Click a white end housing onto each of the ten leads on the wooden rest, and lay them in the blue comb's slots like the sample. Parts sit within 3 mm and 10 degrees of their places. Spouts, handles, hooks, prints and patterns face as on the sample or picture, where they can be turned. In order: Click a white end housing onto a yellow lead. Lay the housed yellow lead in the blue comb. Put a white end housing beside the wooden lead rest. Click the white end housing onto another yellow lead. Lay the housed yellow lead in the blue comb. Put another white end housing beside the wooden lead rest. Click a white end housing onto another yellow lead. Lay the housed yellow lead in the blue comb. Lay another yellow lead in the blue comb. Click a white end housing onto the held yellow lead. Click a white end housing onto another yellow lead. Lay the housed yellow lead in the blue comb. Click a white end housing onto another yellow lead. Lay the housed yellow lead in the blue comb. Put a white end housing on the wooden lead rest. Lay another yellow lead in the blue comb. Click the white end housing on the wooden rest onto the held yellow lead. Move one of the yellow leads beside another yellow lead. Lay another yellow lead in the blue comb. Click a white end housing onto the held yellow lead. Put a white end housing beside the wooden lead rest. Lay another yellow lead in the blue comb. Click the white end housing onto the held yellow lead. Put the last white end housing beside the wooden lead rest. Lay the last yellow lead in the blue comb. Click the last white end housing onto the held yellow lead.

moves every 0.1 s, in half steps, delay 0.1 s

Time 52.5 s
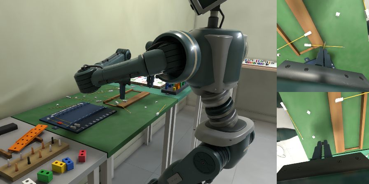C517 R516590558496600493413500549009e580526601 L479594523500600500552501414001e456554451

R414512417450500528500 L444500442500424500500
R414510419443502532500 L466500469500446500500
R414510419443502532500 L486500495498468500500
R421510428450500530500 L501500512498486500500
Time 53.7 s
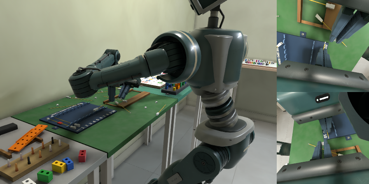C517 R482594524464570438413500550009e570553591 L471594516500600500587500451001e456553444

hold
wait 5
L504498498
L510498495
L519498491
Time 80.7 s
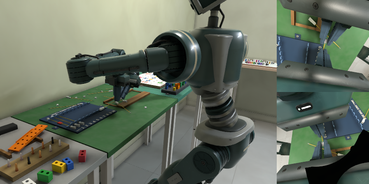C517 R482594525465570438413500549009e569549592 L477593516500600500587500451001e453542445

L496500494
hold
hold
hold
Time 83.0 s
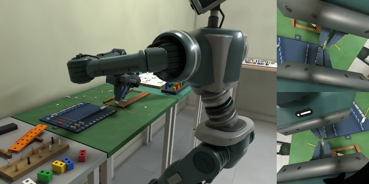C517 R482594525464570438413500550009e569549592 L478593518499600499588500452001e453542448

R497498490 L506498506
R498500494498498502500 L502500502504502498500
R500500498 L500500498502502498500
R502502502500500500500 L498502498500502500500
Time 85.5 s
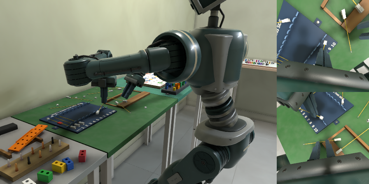C517 R485596531453586480461501592020e566542592 L456595509500600499600500507001e454541434

R494506498508580471500 L424506470500440502500
R496508498502580468500 L424506472500440500500
R496508498498578470500 L424506472500440500500
R496508496494578471500 L424504472502440502500e503492482
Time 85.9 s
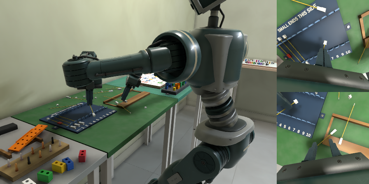C517 R484597530466594503511500599040e553541581 L442596503501600499590500544001e455541430

R496506496490578471500 L422504470500440502500e501490490
R496506496486576473500 L426504472500444502500
R496506496484574477500 L434504475500448502500
R496506496483566481500 L451502480500460502500
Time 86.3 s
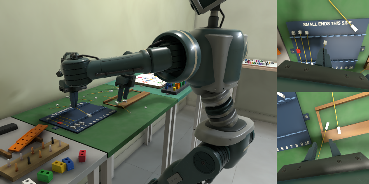C517 R483599529492599508568500574040e547543572 L425597497500600500560500580001e455539428

R498504498483556485500 L469502488500474500500
R498504498489536491500 L484502495500488500500
R498502500494518498500
R498500500498506500500
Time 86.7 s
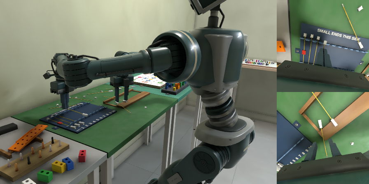C517 R483599529500600500585500552040e546546570 L421597495500600500549500587001e455540428

hold
R500500500
hold
hold
R502500496 L500502500
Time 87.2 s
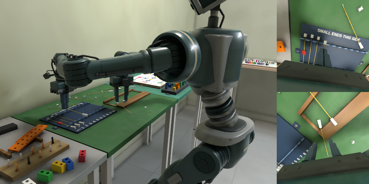C517 R483599529500600500586500551040e546546570 L421597495500600500550500587001e455540428

R509500489 L500508502
R520502471 L500518502
R530504454500500500472 L502528500500498500500
R539514439500498500500 L502534500
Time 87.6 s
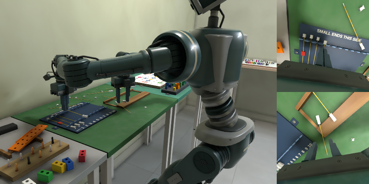C517 R487600521500600500586500551031e546547569 L421601495500600500549500587001e455541429

R541524435 L500532500
R536532445 L500524500
R525534462 L500512500500500500511
R516530479 L500506500
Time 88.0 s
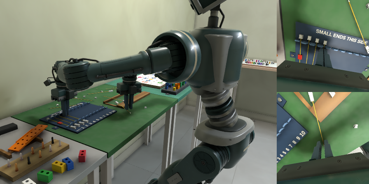C517 R494607511500600500586500551012e545551566 L421606495500600500549500587006e455543429

R505520492500500500488
hold
hold
R500500500
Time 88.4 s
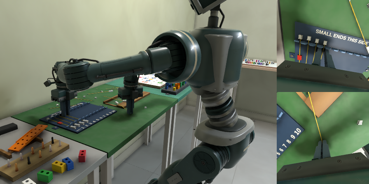C517 R494608511500600500586500551002e545552566 L421606495500600500549500587012e455543429

hold
L500496500
L500488500
L500470500
R500496500 L498456500
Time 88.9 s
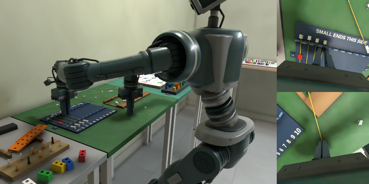C517 R494608511500600500586500551002e545552566 L421603495500600499549500587012e455542429

R500488500 L498460500498504502500
R500476500 L500474500496510504500
R500464500 L502488500487524509500
R502454502 L500496502479540514500
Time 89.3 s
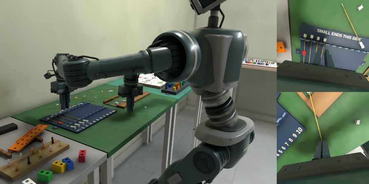C517 R494604511500600500586500551002e545550566 L421597495497600496556506583012e455540430

R505450508498498502500 L500500502474552522500e494490520
R511454517496496506500 L500500500474560528500
R522460532493492513500 L502498500477562532500
R533464545488488519500 L502500500479562535500
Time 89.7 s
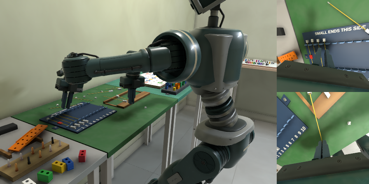C517 R498593515493600496583508555002e548546573 L421597495469594483582535545012e454538432

R540464555484486521500 L500500500483562537500
R542464559482484523500 L502500500487562539500
R544464560482484523500 L502500500493562540500
R545462562482484523500 L502500500499562540500
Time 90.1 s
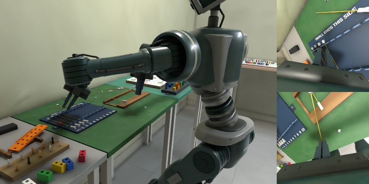C517 R507585528477596481573529561002e566547591 L421597495438579497579562504012e456539425

R545462562480484521500 L502500500503562540500
R543462562480484521500 L504500502507564541500
R543464562478484520500 L513496509513564539500
R543464562478484520500 L529490518517562537500
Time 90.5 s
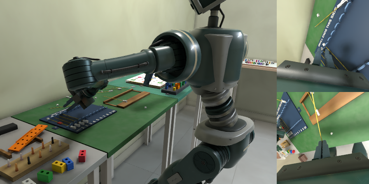C517 R516577541466587464560549563002e590549601 L422596496425557533552582478012e462538410

R545464562478484520500 L556482534521562536500
R543462562478484520500 L576474550525562534500
R543462562477484518500 L590470559530564530500
R543462562477482518500 L596468562532564527500
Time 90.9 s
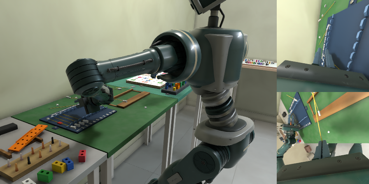C517 R526569554460574447545567559002e615550604 L439591507439530573520595478012e467537402

R542464559477482516500 L594470559532560523500
R542464557475484516500 L594470559535560521500e491514515
R542464557475484516500 L592468559539560515500e484520529
R544462560475484516500 L594466561541562511500
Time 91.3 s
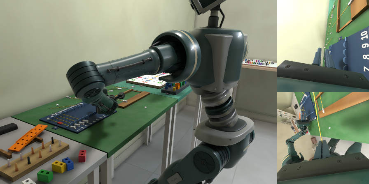C517 R535561567459558430529581550002e629549602 L458585519474501597501600499012e466540405

R540464555475484514500 L596468562542564507500
R535470547477484512500 L596470562542562503500
R522482530483488509500 L600470562540562497500
R509494509490494505500 L600468560537560493500
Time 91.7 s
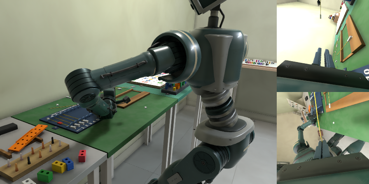C517 R541556575462544419518590540002e633549600 L479579533519472594506596528012e460549419

R501502492494496502500 L598468560531550492500e478534603
R495508488 L596468562523536492538
R495506490 L596468562512520495500
R498502494 L596468560
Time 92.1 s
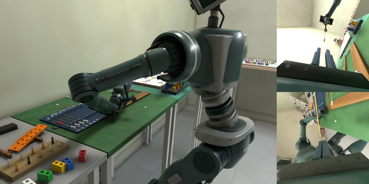C517 R540557573463542417517591538002e632551600 L496573544537458583517591538026e457556438

L596468560
L596468560500500502500
L594470559
L592470557
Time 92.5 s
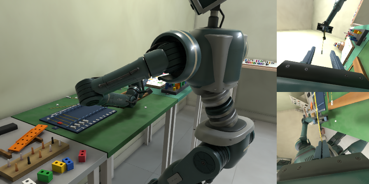C517 R540557573462542417517591538002e632551600 L517566557538458582517591539050e461565451

L578472552500500500500
L563474547
L541480539
L524486530e511504535
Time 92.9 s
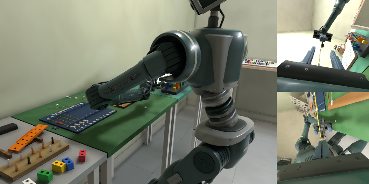C517 R540557573462542417517591538002e632551600 L531561568538458582518591538050e467572462

L511492519e504498522
L503496508e503498510
L500498502e502500502
hold
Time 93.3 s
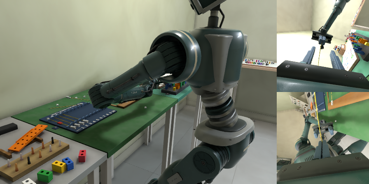C517 R540557573462542417517591538002e632550600 L532560570537458583517591538050e467571465

L500500500
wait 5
L500498502500500500462
L500494506
L501486512
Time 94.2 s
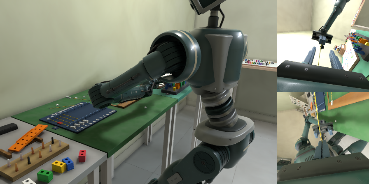C517 R540557573462542417517591538002e632551600 L532559571538458583517591538032e467571466

L505480518
L508480525
L510484527
L508490521
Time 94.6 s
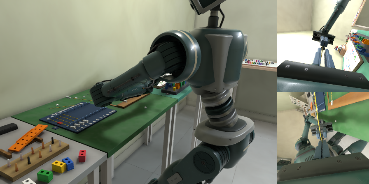C517 R540557573462542417517591538002e632551600 L533555575538458583518591538012e469571470

L505494512
L504498504
hold
hold
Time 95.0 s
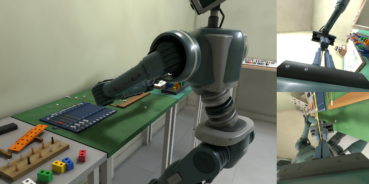C517 R540557573462542417517591538002e632551600 L534554577538458583517591538012e469572471

L500500500500500500488
hold
hold
hold
